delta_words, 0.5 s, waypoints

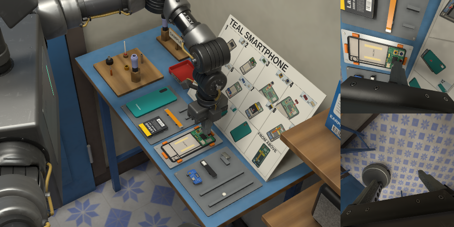R 59 881 295, 0 100 0, 19 0 -98, 110. L 98 1077 977, 0 100 0, 84 -1 54, 0. Base. Camera 1939, -1 72 70, 100 1 0

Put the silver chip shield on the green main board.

R left 1 L right 38 down 2 near 85 ccw 4 B500500500
